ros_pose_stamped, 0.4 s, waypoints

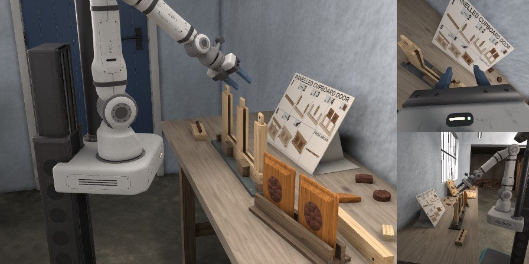R 452 228 300, 65 38 -66, 76 -44 48, 52. Base. Camera 545 -1541 739, -13 93 -33, 99 13 -2
pose: {position: {x: 0.4516, y: 0.2285, z: 0.3005}, orientation: {x: 0.743, y: 0.527, z: 0.411, w: 0.033}}
gripper: {position: 0.0517}
base: {forward: 0.0000, left: 0.0000, turn_left: 0.000}

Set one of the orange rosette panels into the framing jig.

pose: {position: {x: 0.4735, y: 0.0926, z: 0.2907}, orientation: {x: 0.718, y: 0.623, z: 0.262, w: 0.168}}
base: {forward: 0.0001, left: 0.0000, turn_left: 0.000}
